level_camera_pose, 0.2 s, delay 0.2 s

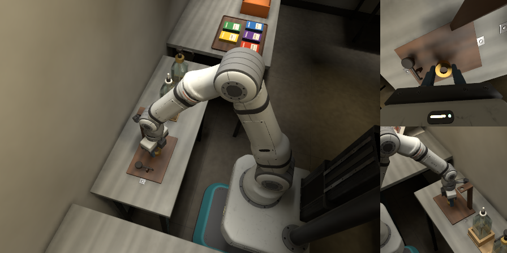R -96 892 475, 0 100 0, 56 0 83, 39. Camera 948, 4 83 55, 100 -5 0
R476723369500600500556500583039

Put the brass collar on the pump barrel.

R487707371501600500510500599030
